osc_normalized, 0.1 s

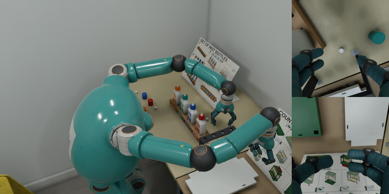R 585 -359 1033, 1 -1 -100, -21 98 -1, 22, tips 0 -20 129, 12 19 131, -12 19 130. L 566 5 899, -5 2 -100, 94 -33 -6, 59, tips 0 39 146, 12 -38 147, -12 -38 147. Base. Camera 52 -1117 2078, 8 77 -63, 98 -17 -8

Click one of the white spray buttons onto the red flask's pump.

[0.000, 0.000, 0.000, 0.000, 0.000, 0.000, 0.64, 0.000, 0.000, 0.000, 0.000, 0.000, 0.000, 0.000, 0.000, 0.000, 0.009, -0.003, -0.051, -0.001, 0.001, 0.258, 0.06, 0.000, 0.000, 0.000, 0.000, 0.000, 0.000, 0.000, 0.000, 0.000, 0.000, 0.000, 0.000]
